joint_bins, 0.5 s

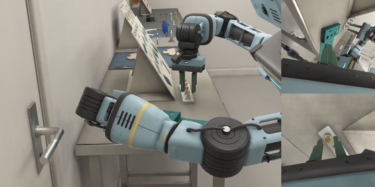R joints 152 63 -102 126 -74 92 -5, 419 -278 891, 0 0 -100, 92 -39 1, 30. L joints 118 19 -65 51 130 -99 9, 592 61 922, -46 -72 -52, -27 -44 86, 0. Torso joints 268. Base. Camera 550 1016 1341, 3 -94 -34, -100 -2 -4

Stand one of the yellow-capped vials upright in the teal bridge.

124 129 130 129 125 127 129 20 128 128 128 128 128 128 128 0 129 128 128 128
